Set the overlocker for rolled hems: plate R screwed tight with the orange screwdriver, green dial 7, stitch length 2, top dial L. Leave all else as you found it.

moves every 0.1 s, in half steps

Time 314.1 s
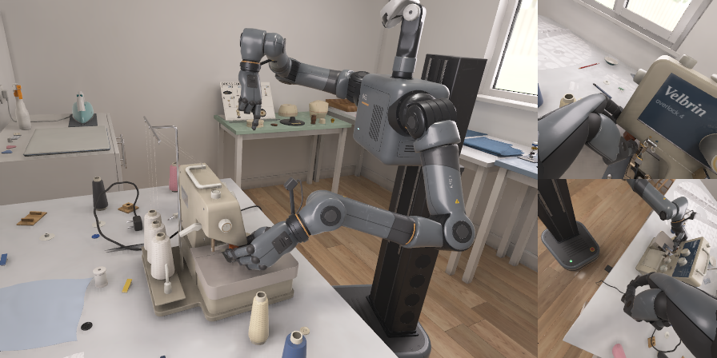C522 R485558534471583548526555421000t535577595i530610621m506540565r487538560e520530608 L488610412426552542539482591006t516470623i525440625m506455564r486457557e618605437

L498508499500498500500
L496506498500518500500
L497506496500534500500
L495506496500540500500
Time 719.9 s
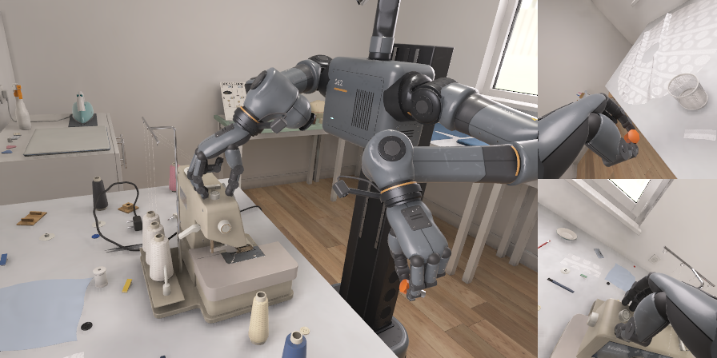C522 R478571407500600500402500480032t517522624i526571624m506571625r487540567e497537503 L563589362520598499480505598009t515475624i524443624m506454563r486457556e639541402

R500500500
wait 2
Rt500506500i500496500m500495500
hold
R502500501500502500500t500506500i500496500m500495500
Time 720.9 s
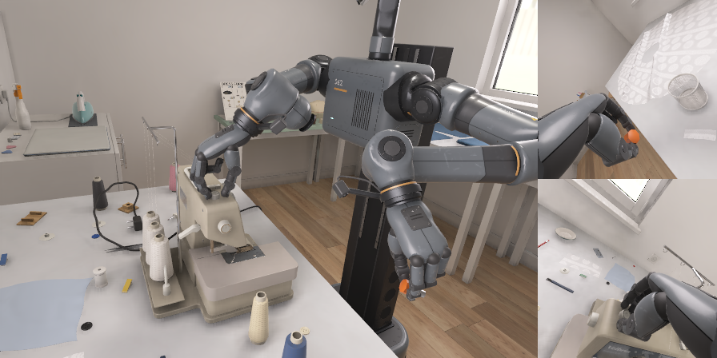C522 R478571407500600500402500481016t517531624i525564625m506565625r487540567e498537503 L563589362520598499480505598009t515475624i524443624m506454563r486457556e639541402

Rt500505500i500495500
Rt499505500i500501500 L502500501
Rt500504498i500497499m500497499
Rt501511496i499493498m500494498r500500497
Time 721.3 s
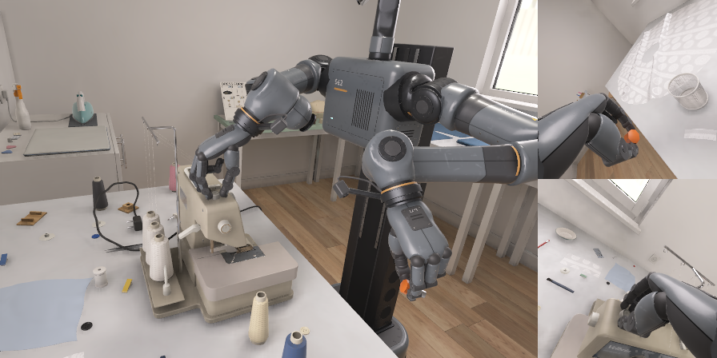C522 R478571407500600500402500480013t517535624i525563625m506566625r487540567e498537503 L563589362520598499480505598009t515475624i524443624m506454563r486457556e639541402

Rt502512495i499491497m500492497
Rr500500497
Rr500500497
Rt501512496r500500497
Rm500494498r500500497
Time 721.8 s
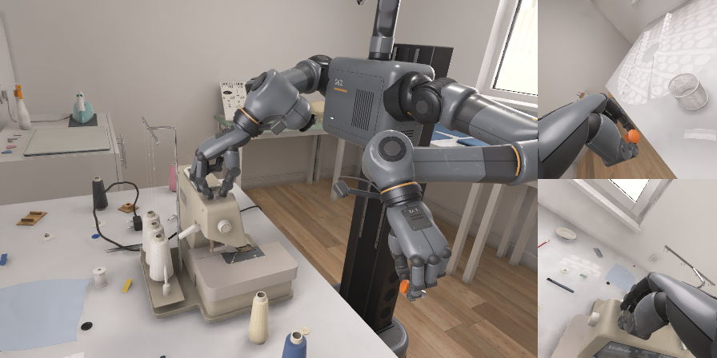C522 R478571407500600500402500480011t517535623i525561624m506565624r487540562e498538503 L563589362520598500480505598009t515475624i524443624m506454563r486457556e639541402

R502496501
Rr500500497
R502498501500492500500 L499498502
R501498503500476500500
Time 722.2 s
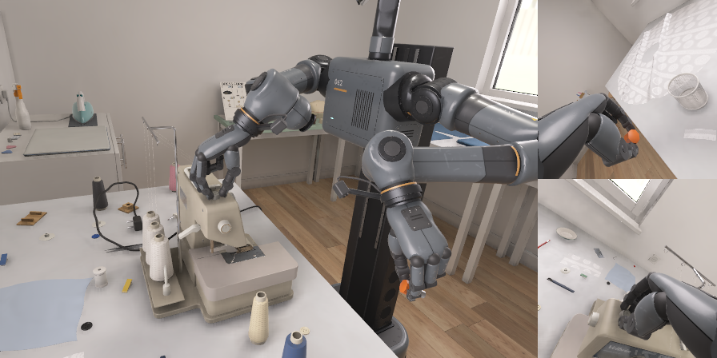C522 R478571407500600500402500478011t517536623i525561624m506565624r487540559e497538503 L563589362520598500480505598009t515475624i524443624m506454563r486457556e639541402

R501498503498456499500r500501499
R502498501499438497500e457506548
R502498501500428500500
R500498500500426500500r500501499
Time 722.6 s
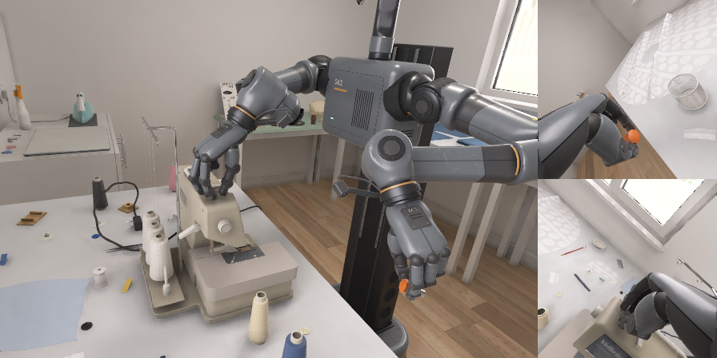C522 R479571407500600500420500441011t517535623i525561624m506565624r487541558e489539512 L563589362520598499480505598009t515475624i524443624m506454563r486457556e639541402

R501498498498426499500t502513496m500493498 L503500499
R501498498499426497500r500501499
R501498498499426497500t503516494i499494498m500493497
R501498498498424499500t503518494i499493498m500492497
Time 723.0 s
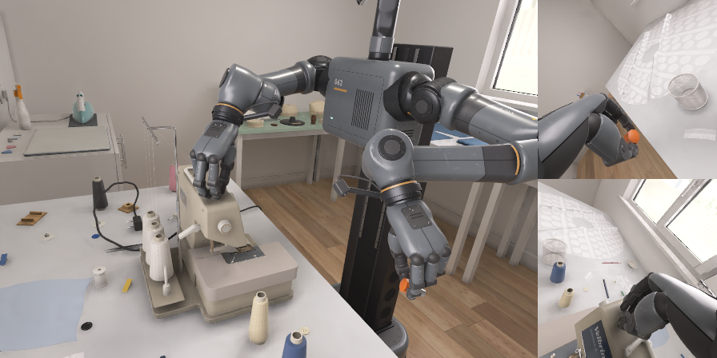C522 R478571408500600500463500407010t517535623i525559624m506564624r486542557e484540520 L563589362520598499480505598009t515475624i524443624m506454563r486457556e639541402

R502498496498424499500t503519493
R502498496500426500500
R503498495500434500500 L501502498
R503498495499446497500
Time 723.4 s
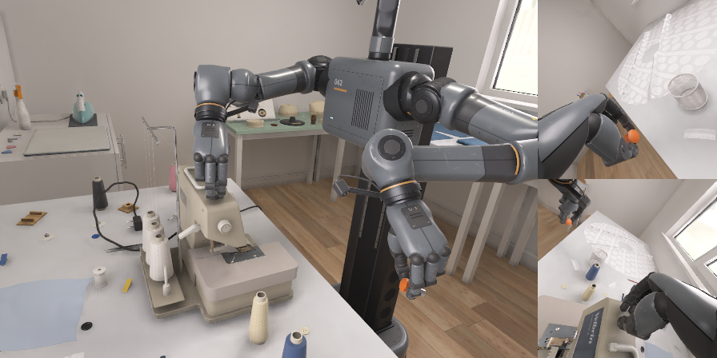C522 R478571408499600500515500401010t518534623i525558624m506562624r486542556e484539519 L563589362520598499480505598009t515475624i524443624m506454563r486457556e639541402

R503498495499466497500
hold
R503500493500496500500
Re502492496
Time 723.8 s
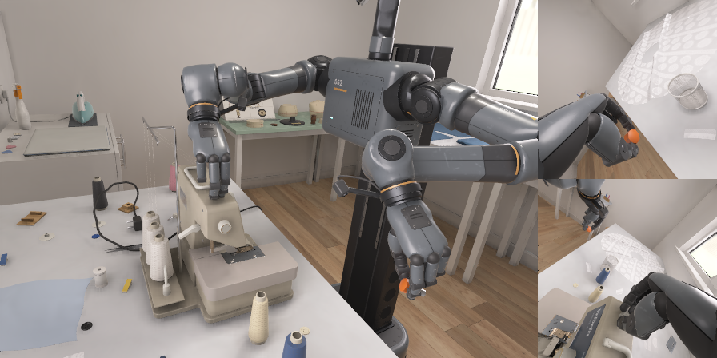C522 R478571408500600500530500405009t518534624i524558624m506562624r486542556e486538517 L563589362520598499480505598009t515475624i524443624m506454563r486457556e639541402

hold
Rt501521492i500495498
hold
Rt500520493i500496499m500495498
hold
Rt500510497i500498499m500498499
Rt501500500i500500499m500499500
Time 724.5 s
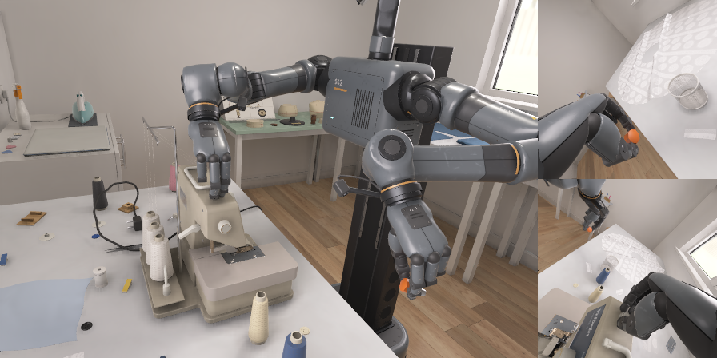C522 R478571408500600499530499405010t518532624i524557623m506561624r486542556e485537517 L563589362520598499480505598009t515475624i524443624m506454563r486457556e639541402

Rt500499500i500501500m500501500
R502502496t500500499i500503500m500502500
Rt500501499m500504500 L498500499
Rt500501499i500503500m500504500
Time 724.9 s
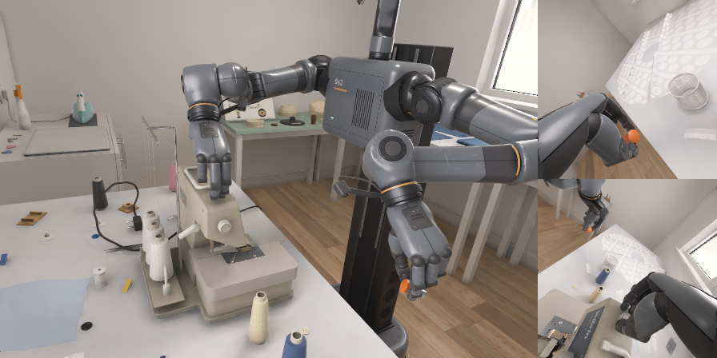C522 R479571407500600499531499405017t518528624i525560623m506564624r486542556e485537517 L563589362520598499480505598009t515475624i524443624m506454563r486457556e640541402

Rt499493499i501509501m500509500r500499504
Rt499492499i501510501m500507501r500498506
Ri501508501m500504501r500498507 L500500500
R501500503t499498500r500499505
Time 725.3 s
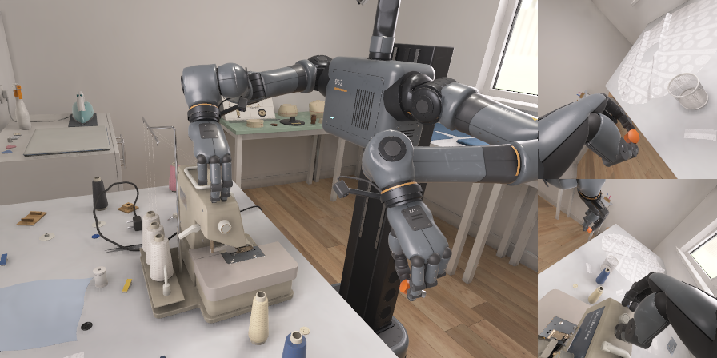C522 R479571407500600500530500405033t517521623i526570624m506571624r487540563e486537516 L563589362520598500480505598009t515475624i524443624m506454563r486457556e639541402

Ri500502500r500500504
R499500502i500501500
R500490500t500501500r500500502
R500472500
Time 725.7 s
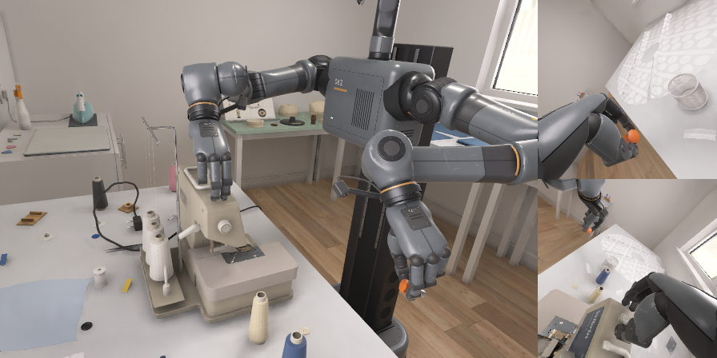C522 R479570408500600500530500405032t517522623i526571624m506571625r487540566e485537517 L563589362520598499480505598009t515475624i524443624m506454563r486457556e639541402

R500458500
R500456500
R500464500
hold
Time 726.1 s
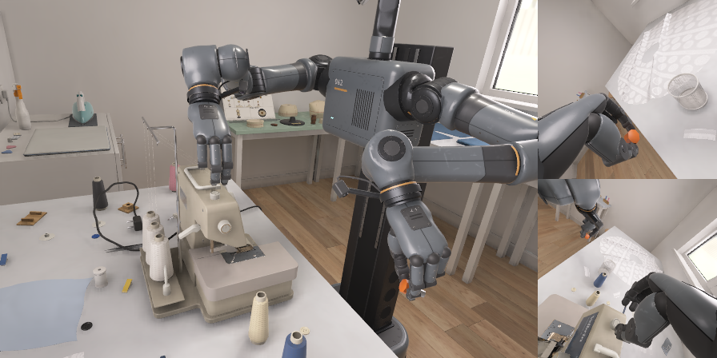C522 R479561408500600500530500405032t517522623i526571624m506571625r487540567e485533516 L563589362520598499480505598009t515475624i524443624m506454563r486457556e639541402

hold
R500502500 L502500501
hold
hold
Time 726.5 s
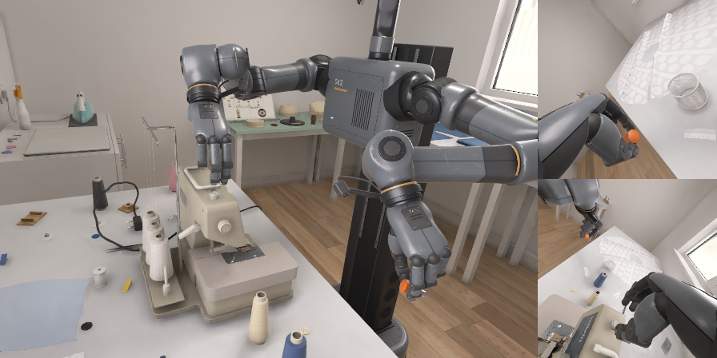C522 R479562407500600500530500405032t517522623i526571624m506571625r487540567e485532516 L563589362520598499480505598009t515475624i524443624m506454563r486457556e639541402

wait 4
R499498502
hold
hold
hold
R516482521 L497494501
R528466547496498500500 L494488504501502503500
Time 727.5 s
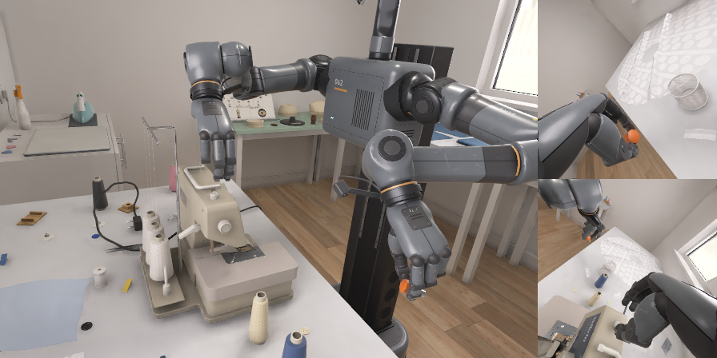C522 R480560409500600500530500405032t517522623i526571624m506571625r487540567e484533517 L563589362520598500480504598009t515475624i524443624m506454563r486457556e639541402

R511470588488494503500 L491478509504502506500e503486499
R488486621478492505500e448542639 L489470513505502507500e504474497
R471500637474492507500 L484460515506502510500e499480497
R465508636474492507500 L481456515506502510500e501482498
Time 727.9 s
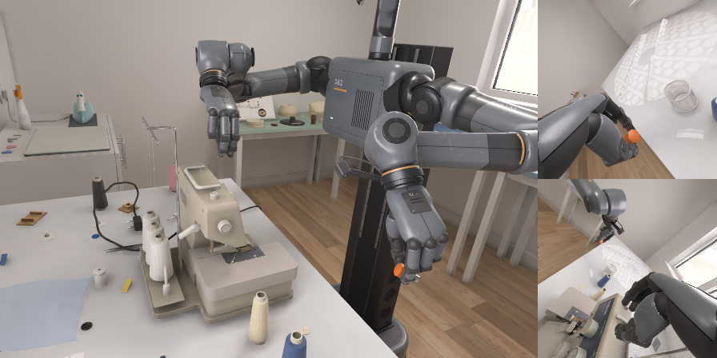C522 R478557435495598483535486408032t517522623i526571624m506571625r487540567e475541544 L560582365513599503481499598009t515475624i524443624m506454563r486457556e640538402

R464514634474492507500 L480452515508504511500e499478497
R468516631476492508500 L479448516509504513500e501472498
R468516631475494510500 L480444519511504514500e501472498
R466518635475496510500 L478440518511504514500e499484497
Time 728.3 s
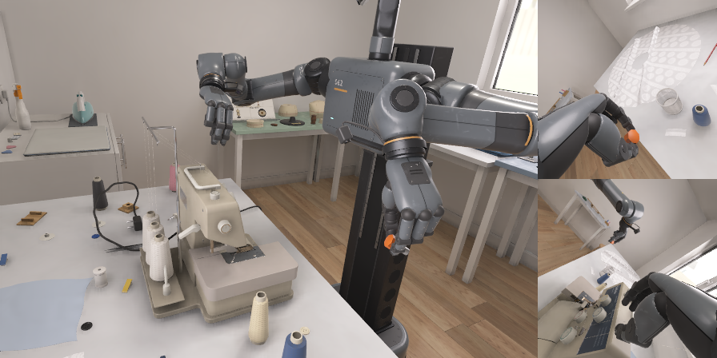C522 R471559458490594466541473413032t517522623i526571624m506571625r487540567e478549578 L556572368505599509484492598009t515475624i524443624m506454563r486457556e640532401

R466518635476498513500 L475438519510504516500e499480497
R467520633478500514500e588506636 L475440519510504516500e496482498
R470522632477502516500 L478442518511504514500e491488496
R473528634479502516500 L478448518511504514500e492498494
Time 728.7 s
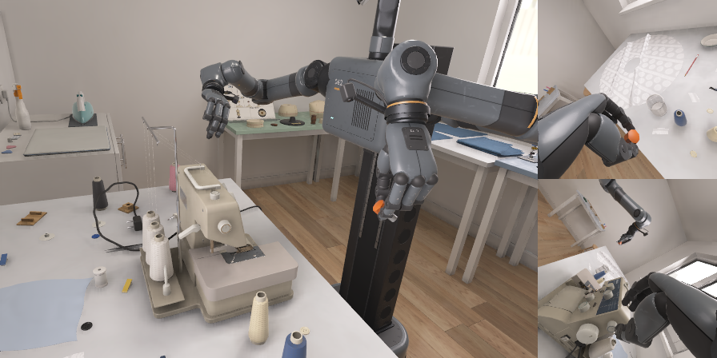C522 R463564489479583448545461419032t517522623i526571624m506571625r487540567e496552607 L550558373493598518489481598009t515475624i524443624m506455563r486457556e639529401

R473526634480504519500e618538582 L477450516509504513500
R473530634481506522500 L480454515508504511500
R474534632482510524500 L483460512506504510500
R478534627483510525500 L487468509505502509500
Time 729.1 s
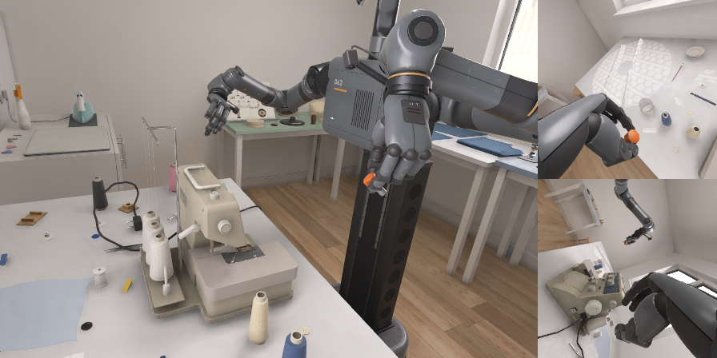C522 R458569513466572439547457423032t517522623i526571624m506571625r487540567e522563620 L546550376487596523494476597009t515475624i524443624m506455563r486457556e637528399

R484532610489510523500 L490480506504502506500
R488528585492510521500e577528502 L494486504503502504500
R492518549497508512500e544512501
R496508518
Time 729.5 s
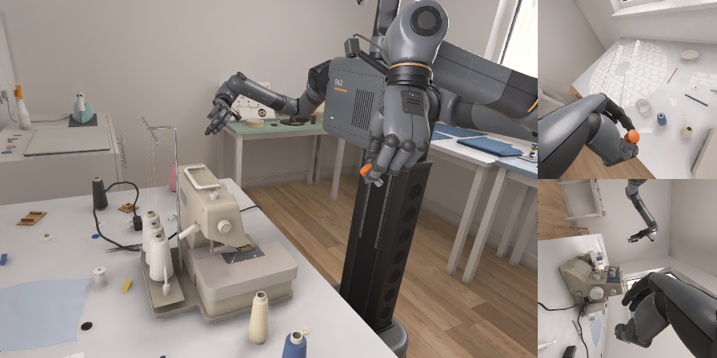C522 R455574531453562437548458423032t517522623i526571624m506571625r487540567e539571621 L544546377484595525496474596009t515475624i524443624m506455563r486457556e636527399

R497502501502500501500
hold
L502500501
hold
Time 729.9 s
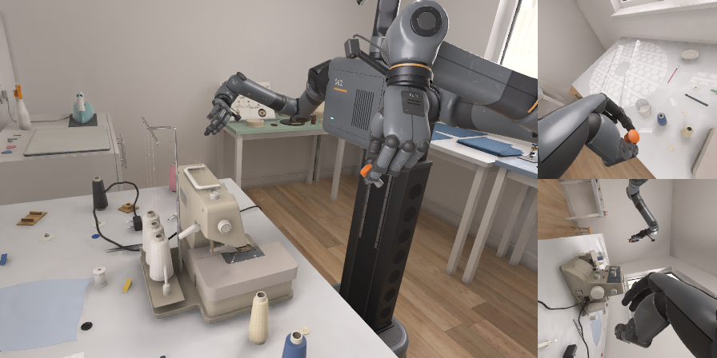C522 R455574531453562438549459423032t517522623i526571624m506571625r487540567e539570621 L544546377484595525495474596009t515475624i524443624m506455563r486457556e636528399

L500500500
L498500499
L500500500 B500500499
B499500496
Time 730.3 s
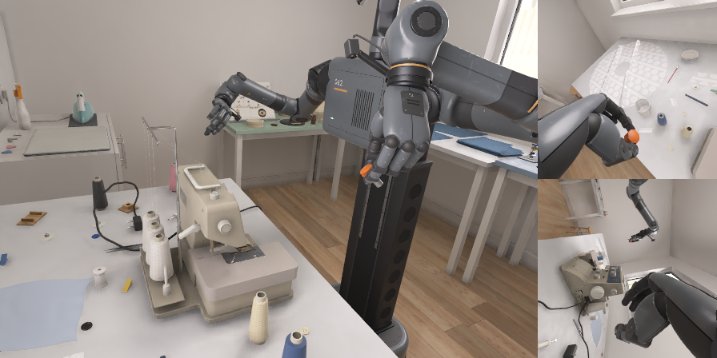C522 R455574532452562438548459423032t517522623i526571624m506571625r487540567e539570621 L544546377484595525496474596009t515475624i524443624m506455563r486457556e636528399

B498500489
B497500481
B497500472
L497498501 B495500465
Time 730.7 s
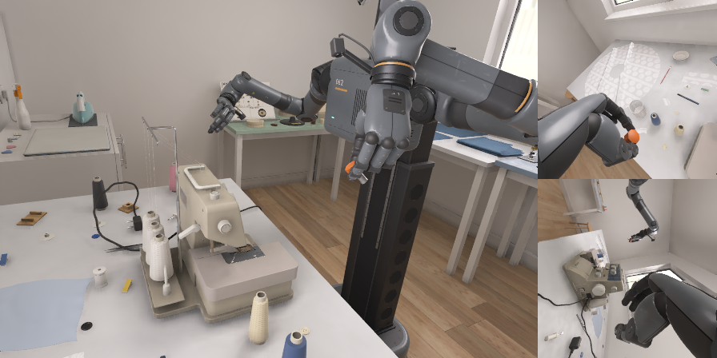C522 R457574540449562441544459420032t517522623i526571624m506571625r487540567e545570624 L537546381485595526501474597009t515475624i524443624m506454563r486457556e631528397

R499500502 B494500459
B493500453
B492500447
R501500503 L499500502 B491501440
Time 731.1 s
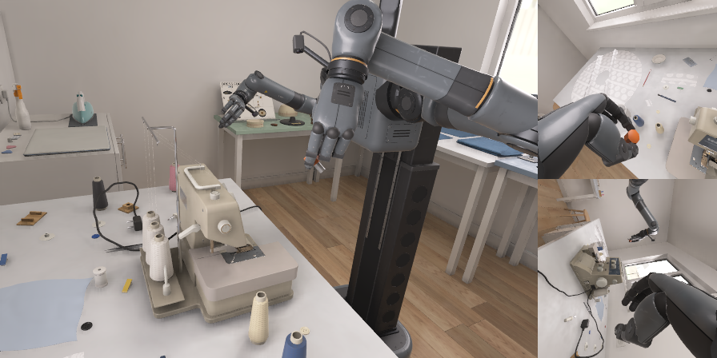C522 R464574561441562449532459414032t517522623i526571624m506571625r487540567e562570630 L520546391489595528515474595009t515475624i524443624m506454563r486457556e617527394

B490501434
B490501430
B489501426
B489501422
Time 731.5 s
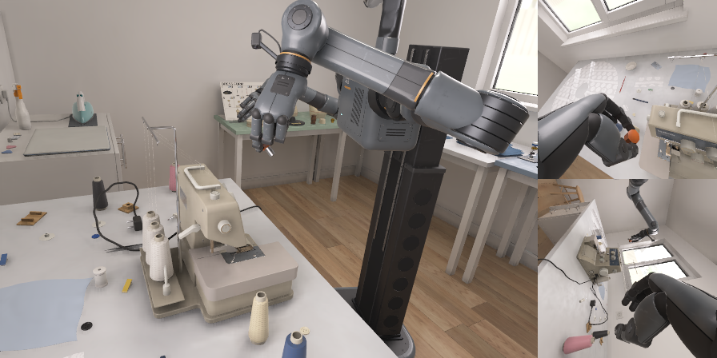C522 R480574589431562462513459410032t517522623i526571624m506571625r487540567e589571636 L498546411496595529535474590009t515475624i524443624m506455563r486457556e594527394

R502500501500502500500 B488501419
B488501417
B487501416
B487501414
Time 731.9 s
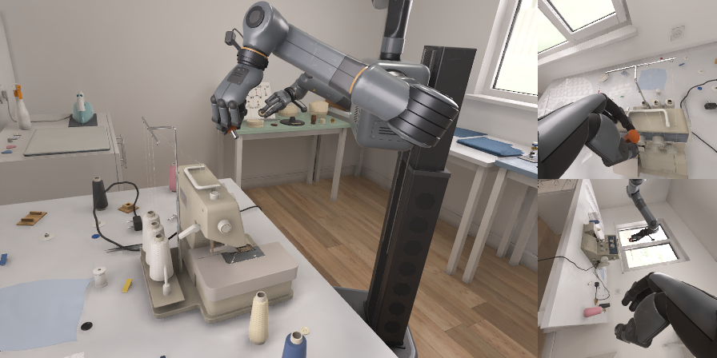C522 R505574616424562481490459409032t517522623i526571624m506571625r487540567e622571634 L479546440503595530556474579009t515475624i524443624m506455563r486457556e568527399

B487501414
L500500500 B488501414
B488501416
B488501418
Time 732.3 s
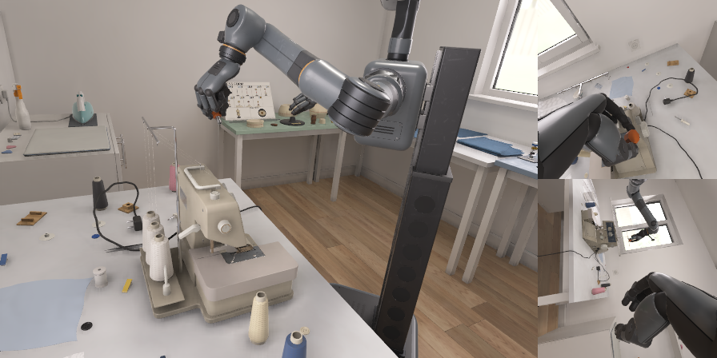C522 R536574637422562500467459415032t517522623i526571624m506571625r487540567e654571625 L467546472510595528574474562009t515475624i524443624m506454563r486457556e543527411

B488501420
R501498498 B488501422
B489501427
B490501432
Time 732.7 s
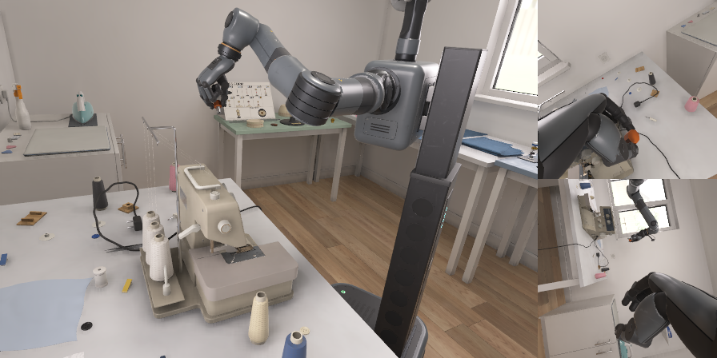C522 R568574648424562518449459424032t517522623i526571624m506571625r487540567e681571610 L464546503516596525586474544009t515475624i524443624m506454563r486457556e524527426

R498500499 B491501437
B491501443
B492501449
L501498498 B493501455
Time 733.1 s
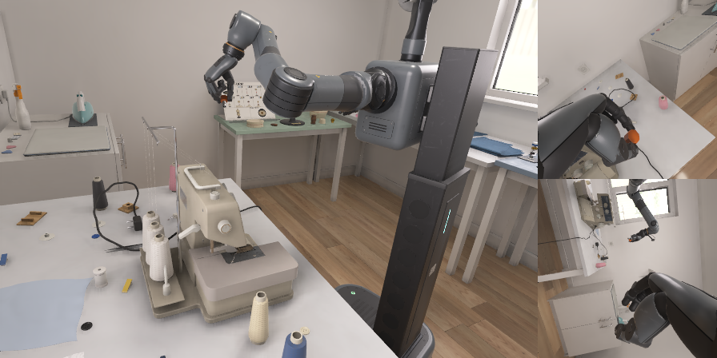C522 R593574651428562530437459434032t517522623i526571624m506571625r487540567e699571594 L466546526520596522592474529009t515475624i524443624m506454563r486457556e512527441

R498500499 B494501461
L499500497 B496501469
B497501476
R497500501500498500500 B498501483
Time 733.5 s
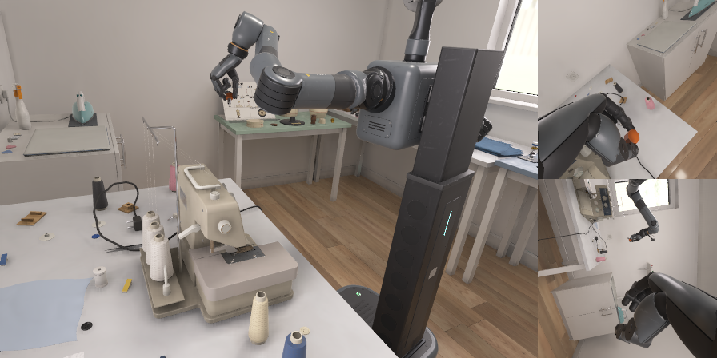C522 R605574652430562536432459439032t517522623i526571624m506571625r487540567e708571584 L469546537522595520594474521009t515475624i524443624m506454563r486457556e506527450

L498500499 B498501490
B502501498
B511501504
R497500501 B523501508
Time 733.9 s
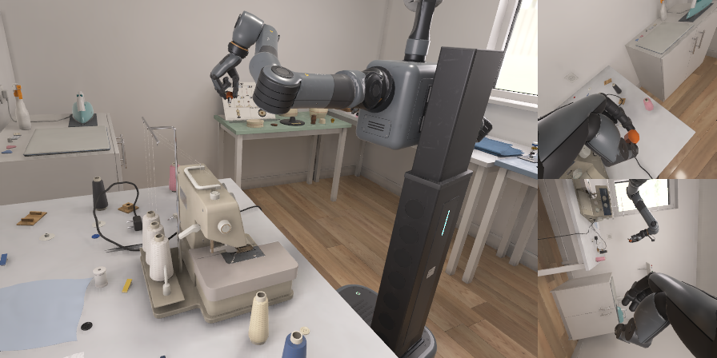C522 R604574653430562536432459439032t517522623i526571624m506571625r487540567e707571585 L468546539522596520594474521009t515475624i524443624m506455563r486457556e505527452

B536501510
B547501510
L495504506 B555501512
B561501516
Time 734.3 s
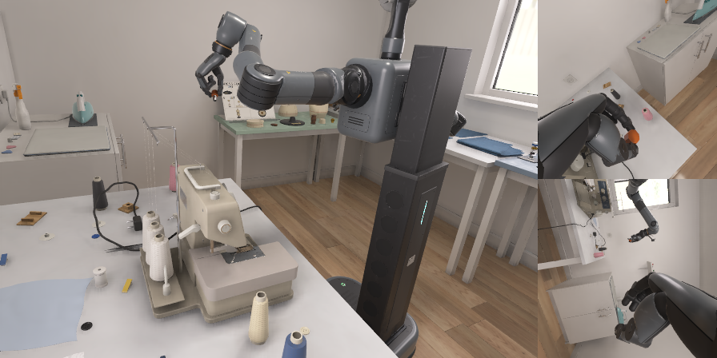C522 R584574669429562533435459436032t517522623i526571624m506571625r487540567e692571603 L453546549521595521593474525009t515475624i524443624m506455563r486457556e495528462

B564501518
B564501519
B562501518
B556501517
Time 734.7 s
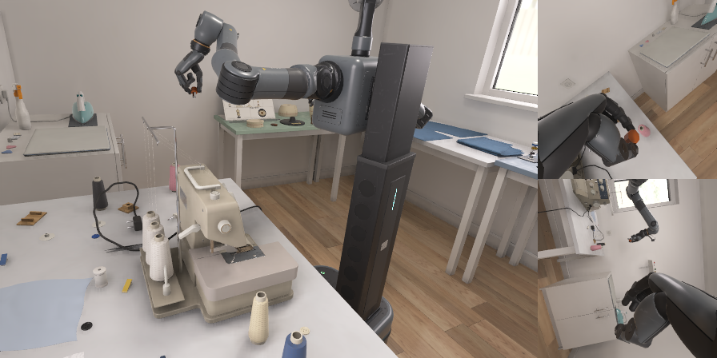C522 R557574687427562528439459432032t517522623i526571624m506571625r487540567e669571628 L433547559520595522591474531009t515475624i524443624m506454563r486457556e481528475

B547500513
B538500510
B526500507
B512500505
